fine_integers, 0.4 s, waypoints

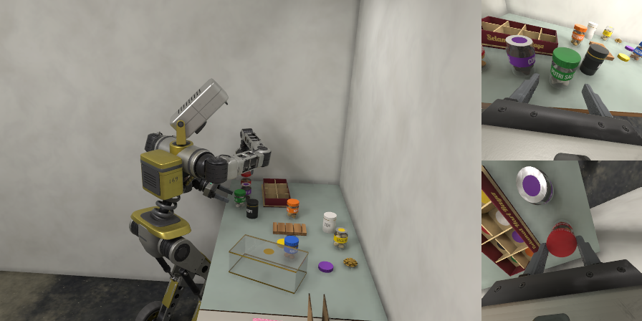R 499 54 110, 0 0 -100, -52 85 0, 55. L 304 -19 50, 55 -77 -34, -81 -58 0, 84. Base. Camera -955 -1383 938, 66 67 -35, 72 -70 2
49897,5395,11022,-8518,30226,-48,5537,30426,-1912,5015,19693,-10173,13797,8376,0,0,0

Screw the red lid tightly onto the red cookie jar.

50146,5656,8750,-8398,30279,-89,4543,30424,-1914,5017,19676,-10123,13750,8376,0,-1,-3
